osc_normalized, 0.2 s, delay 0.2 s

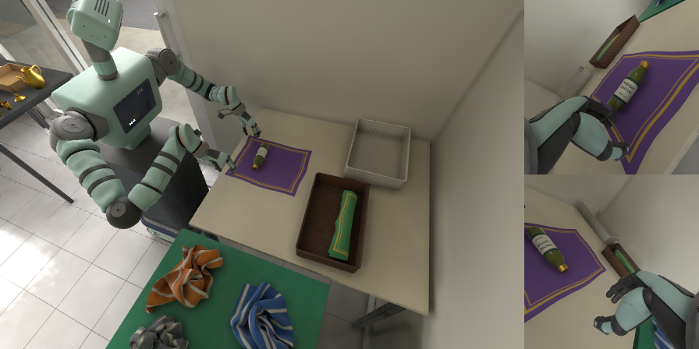R 493 -51 131, 9 1 -100, 98 17 9, 35, tips 13 16 104, 17 63 106, 3 63 105. L 465 227 52, 3 -1 -100, -99 14 -3, 36, tips 13 -15 104, 18 -63 105, 3 -64 105. Base. Camera 880 -511 838, -28 54 -79, 92 38 -7

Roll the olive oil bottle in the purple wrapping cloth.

[-0.038, 0.154, -0.141, -0.001, 0.030, -0.026, 0.14, 0.000, 0.000, 0.000, 0.000, 0.000, 0.000, 0.000, 0.000, 0.000, 0.000, 0.003, -0.020, 0.000, 0.000, 0.000, 0.16, -0.005, 0.007, 0.002, 0.000, -0.014, 0.002, 0.000, 0.000, 0.000, 0.000, 0.000, 0.000]
